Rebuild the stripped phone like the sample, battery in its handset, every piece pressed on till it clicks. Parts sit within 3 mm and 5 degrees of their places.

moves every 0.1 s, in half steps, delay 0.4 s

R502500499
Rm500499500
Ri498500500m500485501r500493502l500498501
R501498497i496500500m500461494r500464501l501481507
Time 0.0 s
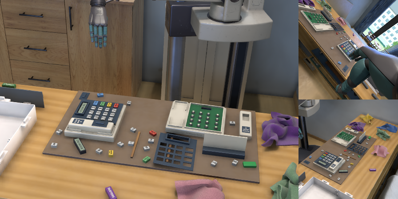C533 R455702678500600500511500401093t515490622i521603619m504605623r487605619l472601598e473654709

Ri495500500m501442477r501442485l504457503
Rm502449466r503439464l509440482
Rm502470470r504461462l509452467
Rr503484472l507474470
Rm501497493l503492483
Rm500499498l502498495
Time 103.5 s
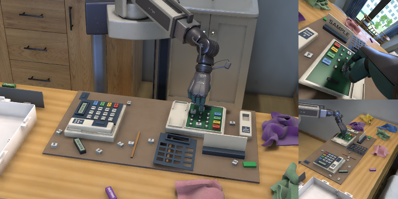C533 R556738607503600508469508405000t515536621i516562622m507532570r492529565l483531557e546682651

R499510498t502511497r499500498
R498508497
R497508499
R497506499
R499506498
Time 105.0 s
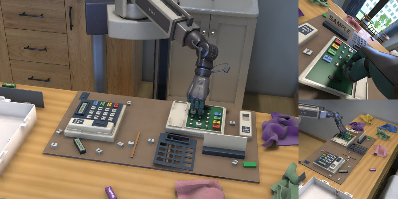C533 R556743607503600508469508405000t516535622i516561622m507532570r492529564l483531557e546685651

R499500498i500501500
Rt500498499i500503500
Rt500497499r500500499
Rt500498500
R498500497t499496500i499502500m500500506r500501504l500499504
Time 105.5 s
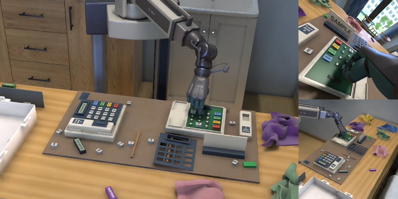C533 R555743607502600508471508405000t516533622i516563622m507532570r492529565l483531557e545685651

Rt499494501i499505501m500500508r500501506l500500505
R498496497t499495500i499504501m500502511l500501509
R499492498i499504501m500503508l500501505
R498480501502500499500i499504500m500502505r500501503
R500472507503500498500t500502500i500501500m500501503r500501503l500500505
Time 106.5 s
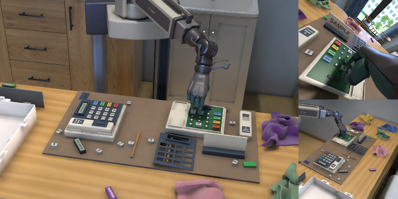C533 R556739608503600509471509405012t515525622i515570623m507535583r492530573l482531565e545682652

hold
hold
R501506497
R501510497502500499500
R500512496
R498512497
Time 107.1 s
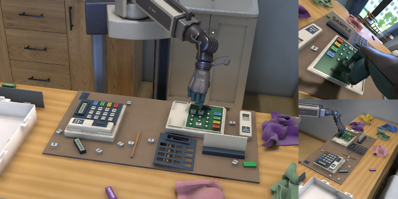C533 R557738613504599513471513405010t515527622i515568623m506536587r491532578l481532570e545680654

R497516499
R499520498
hold
R500518500i500503500
Ri500504500
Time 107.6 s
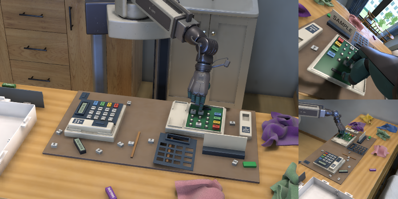C533 R557740613504599513471514405009t515527622i515567623m507537587r491532578l481532570e546682654

Ri500505500
R501516502
R501506502i500505501
R501496502i500505501
R500484500
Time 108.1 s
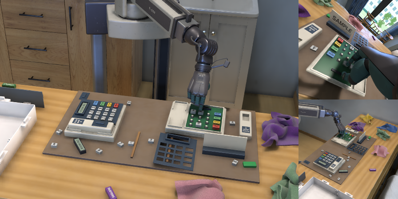C533 R557740612504599512471512405009t515527622i515566622m507537587r491532578l481532570e546682654

R495474496t500499500
R479472478501502502500i500499500
R462474455500506504500
R439478430500510507500
R420486415499512510500i500499500
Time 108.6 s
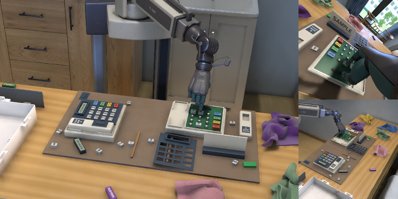C533 R557738613504599513471514405011t515527622i515571623m507537587r491532578l481532570e546681654

R409492408498512511500
R402496408498512511500
R395498413498512511500
R393498416498512511500
R389500421499512513500
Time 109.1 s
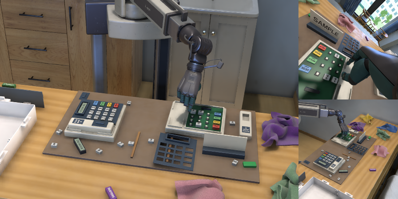C533 R543732597500599513463512408011t515527622i515569623m507537587r491532578l481532570e540676642

R386502428500512512500
R385502433499512510500
R382504437499512510500
R377506440500512512500
R376508446500512512500
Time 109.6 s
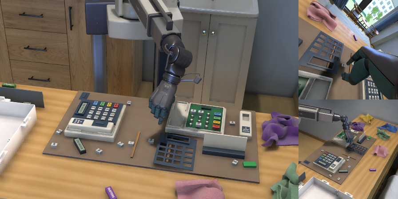C533 R514732575492599513452508413011t515526622i515569623m507537587r491532578l481532570e524677620

R377512452499510510500
R384518459499510510500
R401522470499508510500
R422526478500506507500
R452528488
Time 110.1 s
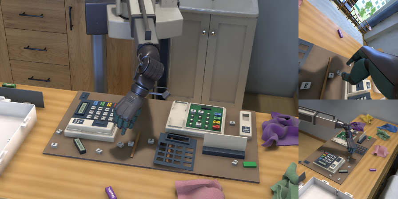C533 R482733559485598515442504418011t515526622i515569623m507537587r491532578l481532570e503679603

R474528493499502503500
R491518496
hold
hold
hold
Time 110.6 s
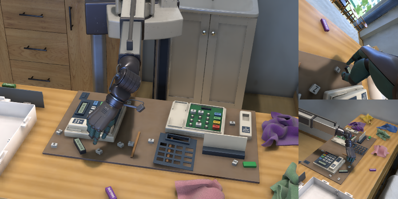C533 R461740553481597517438501422011t515526622i515569623m507537587r491532578l481532570e486685594

R500500500
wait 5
R500500500
hold
hold
hold
R502512499500502500500
R503522501500504500500
R503530501
R503532501
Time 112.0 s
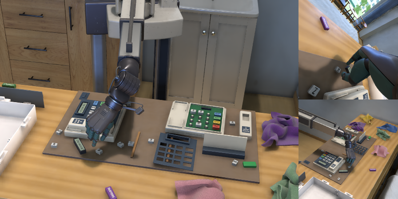C533 R460741553480597516438500422011t515526622i515569623m507537587r491532578l481532570e486687594

R501530502
R500526500t500502500i500496500
R500518500t500505500i501493499
R500510500
Rt499505500
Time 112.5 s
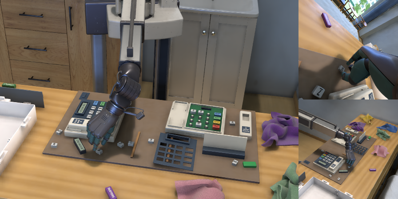C533 R461747554480597517436500423011t515526622i515569623m507537587r491532578l481532570e487692593

Rt499504500i499501500
Rt500505500
Rt500505500
Rt500505500
Rt500501499i499504500
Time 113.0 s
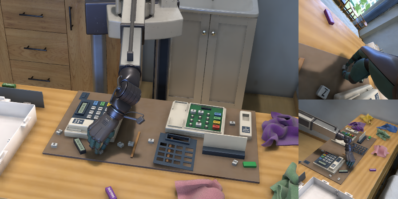C533 R461751554480597517436500423003t515531622i516562622m507537587r491532578l481532570e487696593

Rt501504498i500499500m500499499r500499499l501501500
R499502498t501509496i501493499m500498496r501499496l501500497
Rt502511496i502489498l502499496
Rt501510496m500498496r500499496
R499496498t500504499i500496500m500498496r500499496l502500496
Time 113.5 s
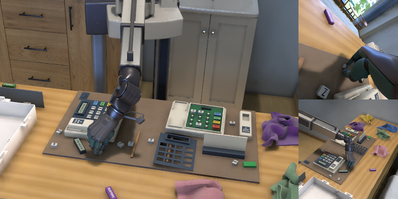C533 R461751554480597517436500423000t515536622i515565622m507537587r491532578l481532570e487696593

R501480497t500503499i500498499m500498496r500499496l501499496
R505458497500498500500m500499496r500499496l501500497
R518432487500484500500t501505499i501495499m500499496r500499496l500500498
R537416472500468500500m500500497r500500496
R566422458500448500500
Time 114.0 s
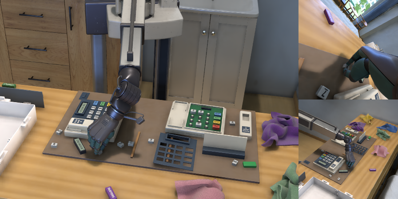C533 R461751554480597517436500423000t515538621i516565623m507534582r492530574l483531566e487695593

R589440451502432499500
R604458451503422501500t500507498i500494499m500500498r500500498
R611472458502420499500t501508497i501493499m500500497r500500496l501500499
R617484471502418499500t501509497i501491499m500499496l501500498
R620492483502420499500t501509496i501489498m500499496r500500496l501500497
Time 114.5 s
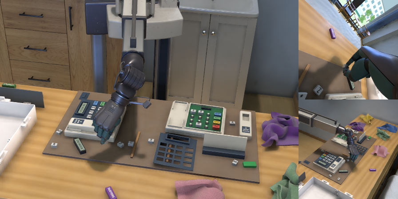C533 R470734548477597512455500411000t515538622i516565622m507533577r492530569l483531561e490681593

R620498495502420499500t501510496i501488497m500500497r500500496
R616500504501420497500t501511496m500500497
R612502517502418499500
R610502528502418499500i501490498
R606502540502418499500
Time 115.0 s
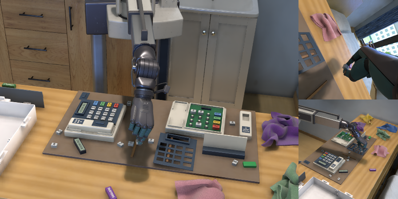C533 R500726538473596496527503404000t515538622i515564623m507532573r492529566l483531559e501674591

R597502548503418498500
R587504556504420500500
R579504561503420501500
R571502567503418501500
R558502570503418501500
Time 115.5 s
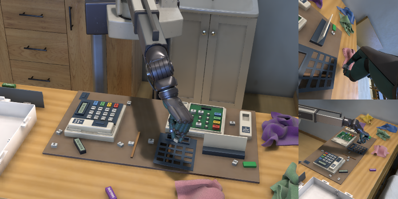C533 R530726543482596479585505448000t515539621i515565623m507533570r492529565l483531557e511673590

R547504570503420501500
R538506571503420501500
R527510568501420502500
R518514566502418503500
R510518560502420503500
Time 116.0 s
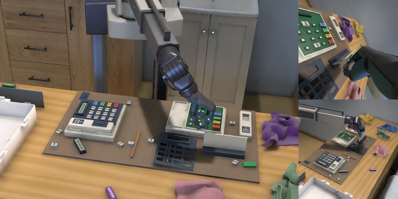C533 R551726559499596472598507520000t515539621i515565623m507532570r492529565l483531557e521673589

R503524553502426503500
R495534541503436501500
R492540529503450501500
R495542518501468502500
R495538508501486502500
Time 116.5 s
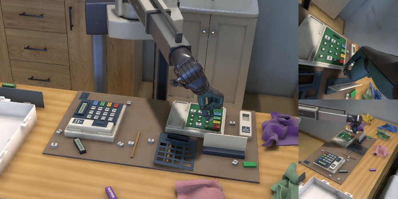C533 R559728577516596477559509581000t515539621i515565623m507532570r492529565l483531557e531674589

R497522502501496502500t501508497i501490498r499500498l501500500
Rt501504498i501494499
Rt501503499i501495499m500500503r499500500l501500502
Rm500500504r500500502l501500504
Ri500496499m500501505
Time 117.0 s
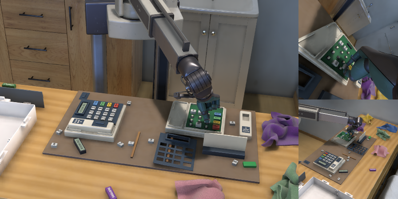C533 R559738585523596485523509597000t515539621i515565623m507532570r492529565l483531557e537683588

Rt500505498r500500502l501500504
hold
hold
hold
R499502498502500499500
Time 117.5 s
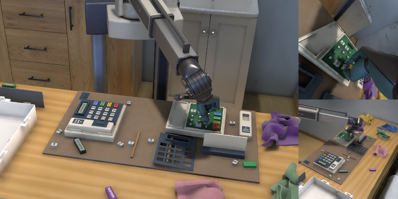C533 R559739585523596485523509597000t515537622i515565622m507533574r492529567l483530560e537683588

R501506497502500496500
R500508496
R499506498
R499506498
R499506498
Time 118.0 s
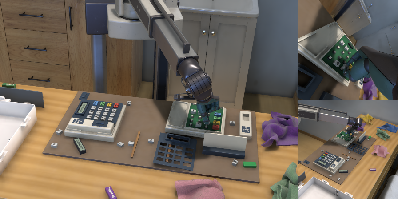C533 R559739585523596486523509597000t515538621i515565622m507533575r492529569l483530561e537684588

R499506498
R497506499
R497506499
R499504498
R499502498
